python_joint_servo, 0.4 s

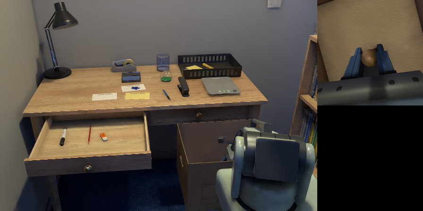R joints 107 63 52 52 -150 71 -113, 4 -524 532, 49 -5 -87, -10 -100 0, 29. Camera 379 621 1479, -7 -89 -46, -100 9 -1
arm.servo_j([1.859, 1.093, 0.052, 0.052, -2.610, 1.247, -1.971])
arm.gripper.move(0.029)

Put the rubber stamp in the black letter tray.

arm.servo_j([1.873, 1.256, 0.041, 0.041, -2.625, 1.362, -1.842])
arm.gripper.move(0.001)
